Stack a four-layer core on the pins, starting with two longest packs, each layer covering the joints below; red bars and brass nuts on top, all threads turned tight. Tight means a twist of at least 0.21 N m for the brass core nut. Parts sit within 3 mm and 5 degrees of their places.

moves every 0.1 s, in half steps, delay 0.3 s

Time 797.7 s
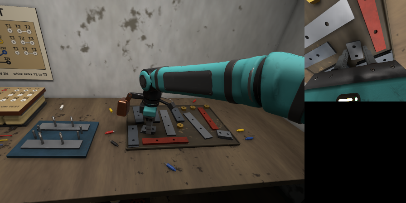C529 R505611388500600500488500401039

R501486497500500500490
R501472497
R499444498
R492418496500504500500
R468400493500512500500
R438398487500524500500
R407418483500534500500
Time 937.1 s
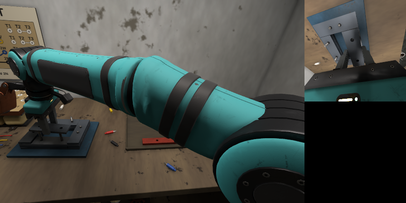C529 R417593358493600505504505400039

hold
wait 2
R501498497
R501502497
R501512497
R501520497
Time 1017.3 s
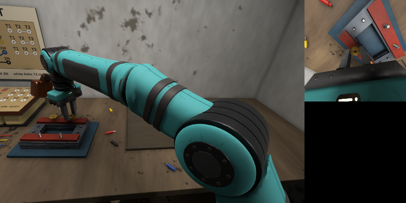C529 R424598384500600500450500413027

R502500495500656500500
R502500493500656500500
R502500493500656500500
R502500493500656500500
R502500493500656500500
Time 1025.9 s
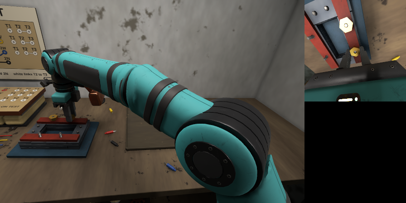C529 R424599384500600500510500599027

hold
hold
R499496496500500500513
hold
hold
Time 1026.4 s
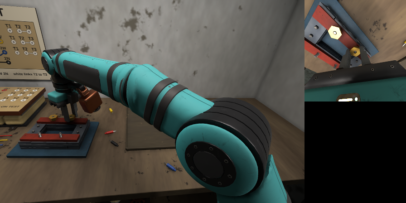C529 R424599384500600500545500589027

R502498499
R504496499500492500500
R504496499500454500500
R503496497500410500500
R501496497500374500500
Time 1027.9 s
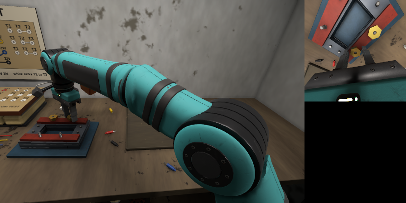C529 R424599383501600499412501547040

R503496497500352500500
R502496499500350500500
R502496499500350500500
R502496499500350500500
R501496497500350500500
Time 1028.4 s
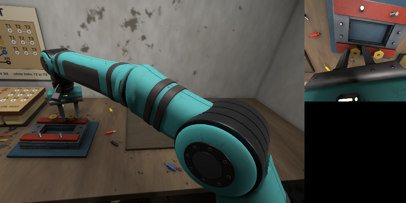C529 R424599383501600500413500451040

R501496497500350500500
R501496497500350500500
R502496499500352500500
R502498499500352500500
R502498499499352498500
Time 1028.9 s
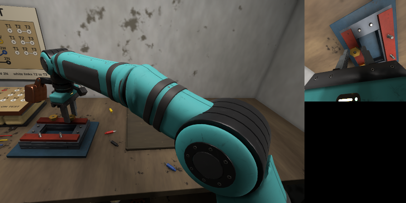C529 R424599383500600500496500400040

R501496497499350498500
R501496497499350498500
R501496497500358500500
R501496497500396500500
R501496497500440500500
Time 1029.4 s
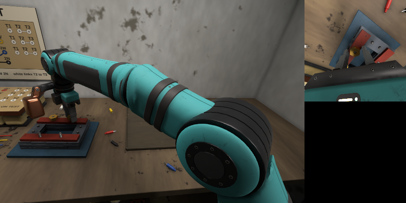C529 R424599384500600501582500443040

hold
hold
hold
R502496499500500500460
hold
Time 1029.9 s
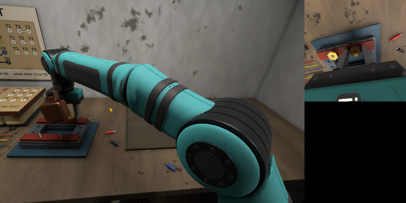C529 R424599383500600500600500505040

hold
hold
R501498497500508500500
R501498497500544500500
R501498497500588500500
R501498497500624500500
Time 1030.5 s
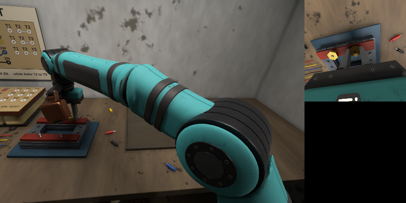C529 R424599383500600500600500506027

R501498497500642500500
R502498499501648502500
R504498499501650502500
R504498499501650502500
R503498497500650500500
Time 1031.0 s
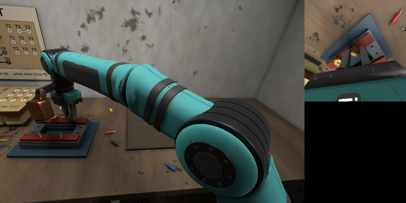C529 R424599384500600500588500453027

R503498497501648502500
R503498497501648502500
R503498497501648502500
R503498497500650500500
R503498497500650500500
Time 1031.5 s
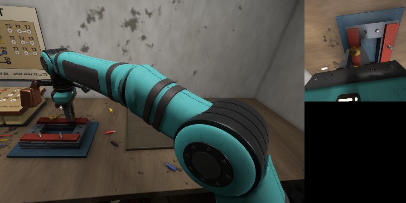C529 R423599384500600500508500400027

R502498495500650500500
R502498495500650500500
R502498495500650500500
R502498495500650500500
R502498495500650500500
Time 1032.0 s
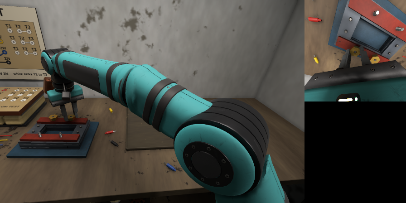C529 R424599384500600500420500440027

R502498495500650500500
R502498495500648500500
R502498495500648500500
R501498496500648500500
R501498496500650500500
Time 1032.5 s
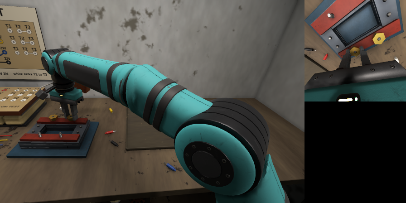C529 R424599384500600499407500536027

R501498496500650500500
R501498496500650500500
R501498496500642500500
R501498496500604500500
R499498496500560500500
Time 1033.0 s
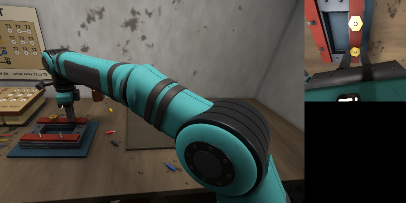C529 R424599384500600499480501598027

hold
hold
hold
hold
R501498497500500500513
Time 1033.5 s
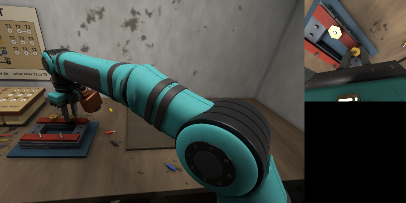C529 R424599384500600499544501590027

hold
R501496497
hold
R501494497502476499500
R501496497502432499500
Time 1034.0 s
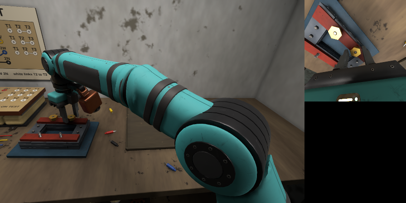C529 R424600383500600499545501589040

R501496497500390500500
R501496497500364500500
R501496497500354500500
R501498497500352500500
R503496497500350500500
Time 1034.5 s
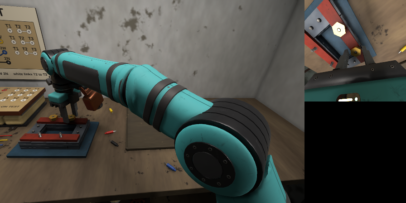C529 R424600383500600500521500598040

R504496499500350500500
R504496499500350500500
R501496497500352500500
R501498497500352500500
R501496497500352500500
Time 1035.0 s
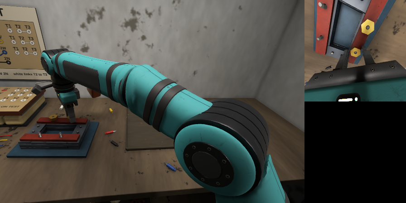C529 R424600383500600499429501571040

R502496499501350502500
R502496499501350502500
R502496499500350500500
R501496497500350500500
R501496497500350500500
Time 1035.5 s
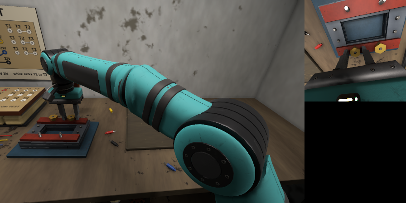C529 R424599383501600500402501479040

R501496497500350500500
R504496499500352500500
R502496499500352500500
R502498499500352500500
R501496497500350500500
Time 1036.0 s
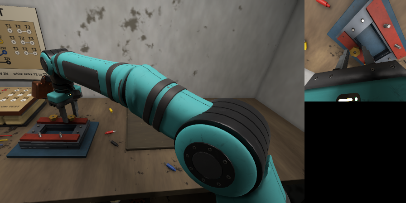C529 R424599383500600500466500406040

R501496497499350498500
R501496497499350498500
R501496497499350498500
R501498497499350498500
R501496497500374500500
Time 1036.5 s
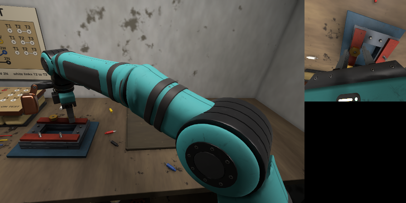C529 R424599383500600501561501421040

R501496497500418500500
hold
hold
hold
hold
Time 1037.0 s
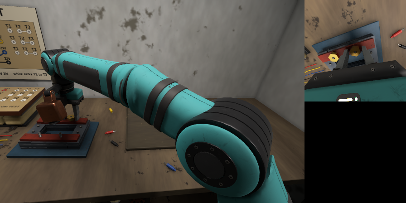C529 R424599383500600500600500500040

R502496499500500500460
hold
hold
hold
R501498497500524500500
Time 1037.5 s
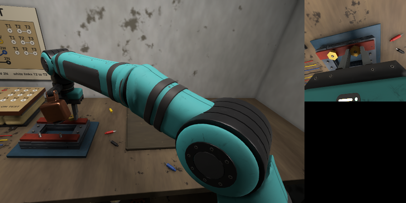C529 R424599383500600500600500506027

R501498497500568500500
R501498497500610500500
R502498499500636500500
R502498499501644502500
R502498499501648502500
R504498499501648502500
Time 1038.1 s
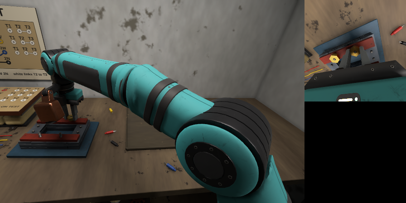C529 R424599383500600500598500480027

R503498497501650502500
R503498497501650502500
R503498497501650502500
R503498497501650502500
R503498497500650500500
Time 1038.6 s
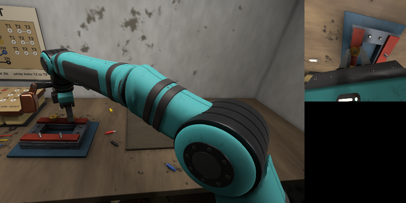C529 R423599384500600500537500407027

R505498496500650500500
R505498496500650500500
R504498494500648500500
R502498495500648500500
R502498495500648500500
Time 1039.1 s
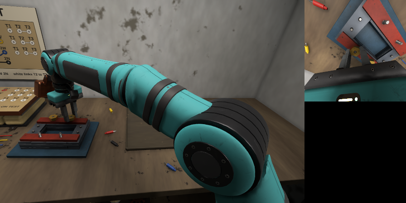C529 R423600384500600500441500419027

R502498495500650500500
R502498495500650500500
R502498495500650500500
R502498495500650500500
R501498496500650500500
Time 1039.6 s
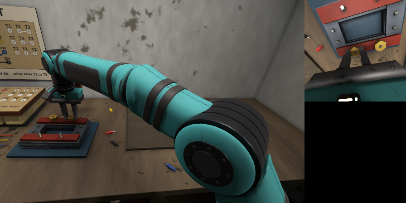C529 R424600384500600499400500506027

R501498496500650500500
R501498496500648500500
R501498496500648500500
R501498496500648500500
R499498496500626500500
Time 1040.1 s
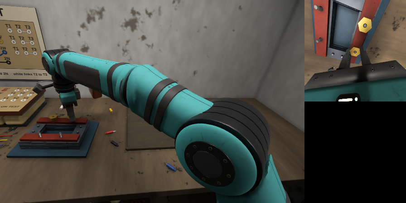C529 R424600384500600499452500588027

R499498496500584500500
hold
hold
hold
hold
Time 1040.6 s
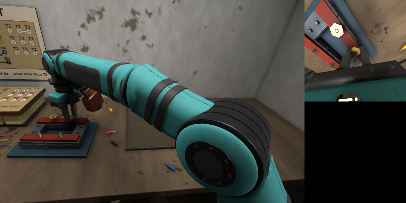C529 R424600384500600499539501592027

R499496498500498500513
hold
hold
R503496497
R503496497500492500500
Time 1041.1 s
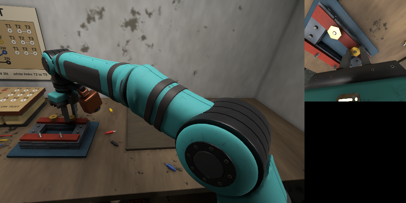C529 R424600384500600499545501589030

R503496497500456500500
R501496497500412500500
R501496497500376500500
R501496497500358500500
R501498497500352500500
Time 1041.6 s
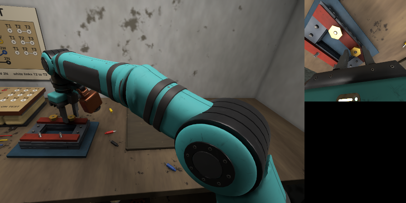C529 R424600383500600499541501591040

R501498497500350500500
R501498497500350500500
R503496497501350502500
R503496497501350502500
R504496499501352502500
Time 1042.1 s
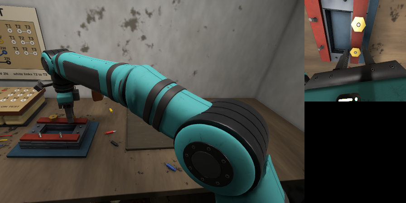C529 R424600384500600499454501589040

R502496499500352500500
R502496499502352499500
R501496497500350500500
R501496497500350500500
R501496497500350500500
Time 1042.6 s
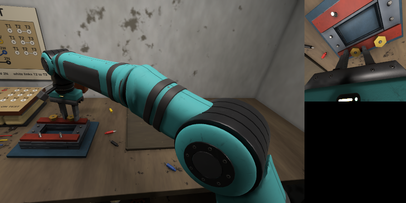C529 R424600383500600499400500509040

R502496499500350500500
R502496499500350500500
R504496499500350500500
R501496497500352500500
R501496497500352500500
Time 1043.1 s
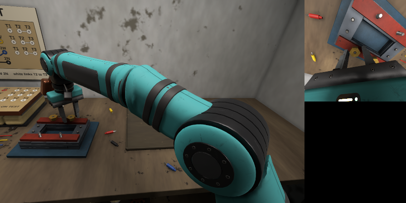C529 R424600383501600500440501420040

R501496497498352501500
R502496499500350500500
R502496499499350498500
R501496497499350498500
R501496497499350498500
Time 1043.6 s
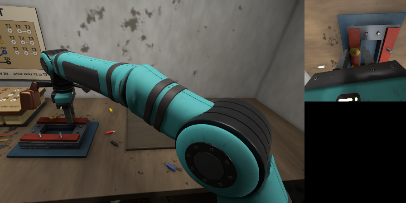C529 R424600383500600501535501406040

R501498497499358498500
R502496499500396500500
R501496497500440500500
hold
hold
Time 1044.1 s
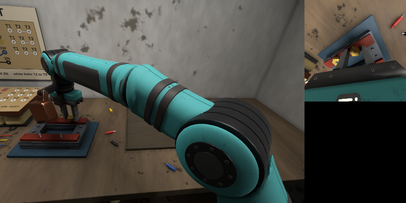C529 R424600383500600500598500479040

hold
R501498497500500500460
hold
hold
hold
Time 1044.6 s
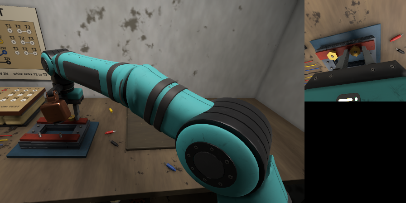C529 R424600383500600500600500506040

R502496499500508500500
R502498499500546500500
R502498499500592500500
R502498499500628500500
R501498497501646502500
R501498497501652502500
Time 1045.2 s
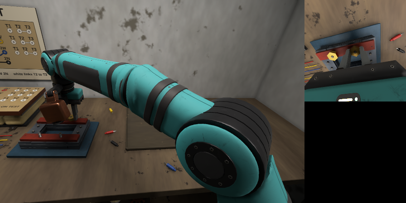C529 R424600383500600500600500501027

R501498497501654502500
R503498497501654502500
R503498497501654502500
R503498497501654502500
R503498497503654501500
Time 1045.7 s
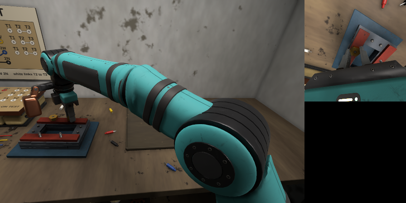C529 R424600384500600500561500421027

R503498497502654499500
R503498497502654499500
R505498496502654499500
R504498494502654499500
R502498495502656499500
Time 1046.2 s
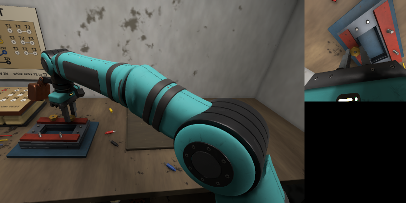C529 R423600384500600500463500407027

R502498495500656500500
R502498495500654500500
R502498495500654500500
R502498495500654500500
R502498495500654500500
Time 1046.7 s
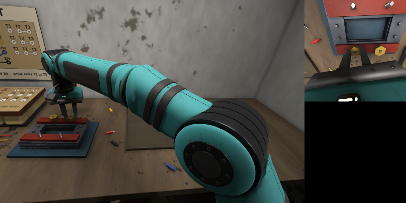C529 R424600384500600500401500486027

R501498496500654500500
R501498496500646500500
R501498496500608500500
R501498496500564500500
hold
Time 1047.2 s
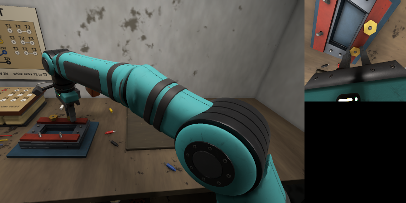C529 R424600384500600499437500578027

hold
hold
hold
R501496496500504500517
hold
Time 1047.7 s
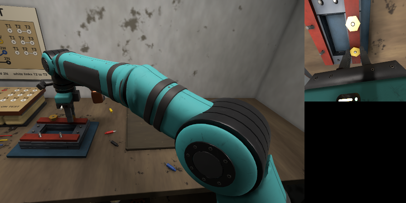C529 R424600384500600500479500598027

hold
R501496497
R504492499
R504482499500498500500
R516468503500492500500
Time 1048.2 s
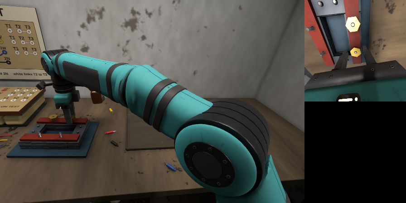C529 R424600383500600500481500598044

R536452510500482500500
R563450522500472500500
R588458532501462502500
R605476538500454500500
R612488540500450500500
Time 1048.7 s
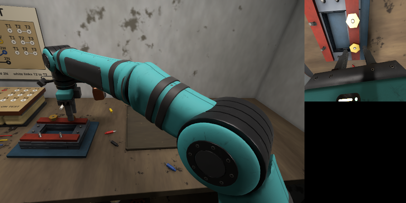C529 R426596384500600499476501597044

R615496541500448500500
R615498541500448500500
R617500540502448499500
R617500540502448499500
R617500540502448499500
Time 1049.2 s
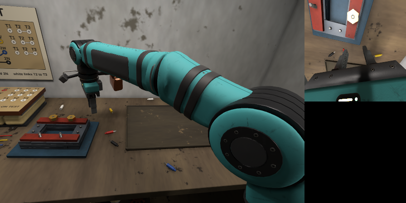C529 R446592392500600499447501585044

R617500540500448500500
R615500541500448500500
R615502541500448500500
R616500543502448499500
R617502540502448499500
